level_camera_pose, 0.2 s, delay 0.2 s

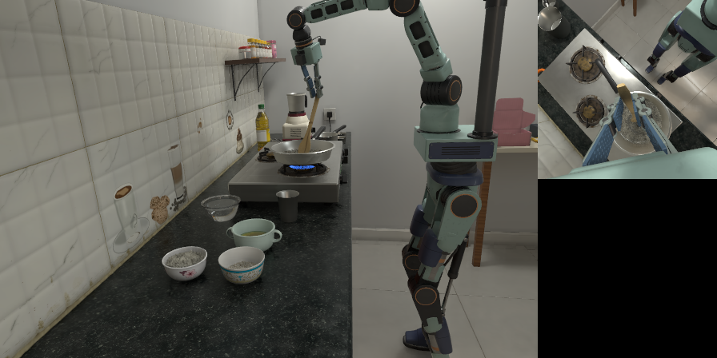R 175 116 1490, 23 94 25, 73 0 -68, 20. Base. Camera 501, -2 29 96, 100 6 0
R544529622523594525573500432020 B500500500

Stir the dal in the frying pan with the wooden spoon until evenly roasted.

R544529622523594525573500432000
